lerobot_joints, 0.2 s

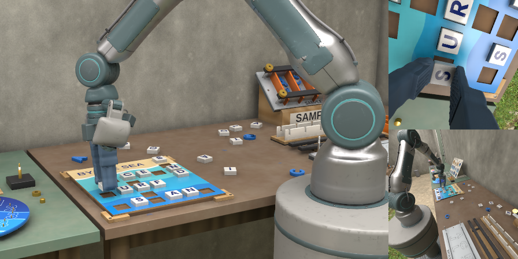R joints -36 33 104 10 49 -47, 425 327 44, -17 4 -98, -95 24 18, 28. Torso joints 96. Base. Camera -692 1090 528, 71 -65 -26, -67 -74 0
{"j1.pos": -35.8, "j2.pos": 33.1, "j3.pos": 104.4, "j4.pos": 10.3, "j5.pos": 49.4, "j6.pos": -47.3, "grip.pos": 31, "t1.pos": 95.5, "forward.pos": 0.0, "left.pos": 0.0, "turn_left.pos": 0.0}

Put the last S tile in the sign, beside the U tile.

{"j1.pos": -35.7, "j2.pos": 33.2, "j3.pos": 104.4, "j4.pos": 10.3, "j5.pos": 49.4, "j6.pos": -47.4, "grip.pos": 0, "t1.pos": 95.5, "forward.pos": 0.0, "left.pos": -0.1, "turn_left.pos": 0.0}
